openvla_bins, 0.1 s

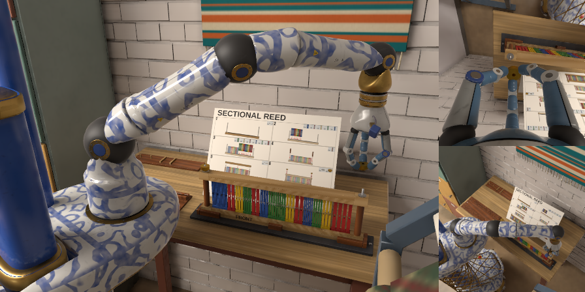R 356 40 936, 3 92 39, -71 -25 66, 20, tips 0 -16 145, 18 11 147, -14 10 146. Base. Camera 664, -3 -92 -39

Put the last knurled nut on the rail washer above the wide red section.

128 128 128 128 127 128 8 128 127 128 129 129 129 127 129 129 128 128 128
